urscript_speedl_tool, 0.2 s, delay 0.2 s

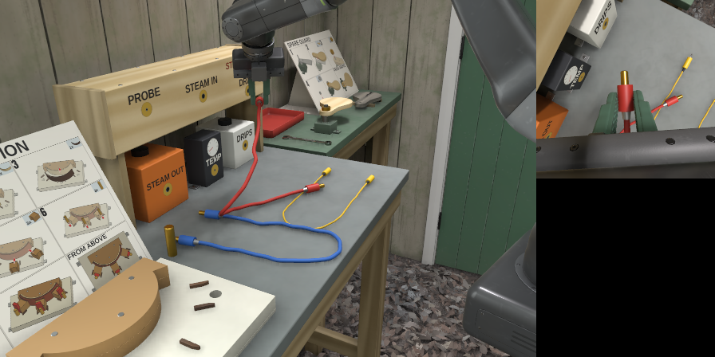R -29 265 1074, -2 92 38, 100 0 4, 19. Base. Camera 497, -1 40 92, 100 3 0

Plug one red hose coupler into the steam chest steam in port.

speedl(in_tool([0.019, -0.076, -0.005, 0.42, 0.06, -0.96]), a=5)
rq_move(254)
set_base([0.000, 0.000, 0.00])
